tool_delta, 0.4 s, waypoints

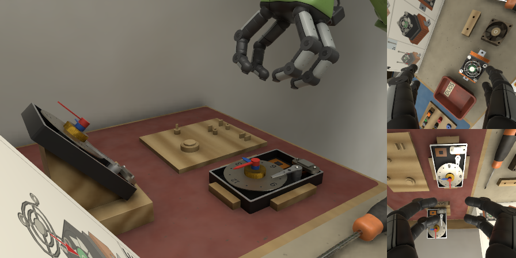R 99 109 440, -35 91 -21, 52 0 -86, 46, tips 18 -31 130, 18 31 130, -18 31 131, -18 -31 131. L 309 125 113, -39 90 -20, 47 38 79, 126, tips 18 74 147, 18 -74 147, -18 -74 147, -18 74 147. Camera 273, -1 37 93, 100 3 0

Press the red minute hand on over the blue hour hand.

done
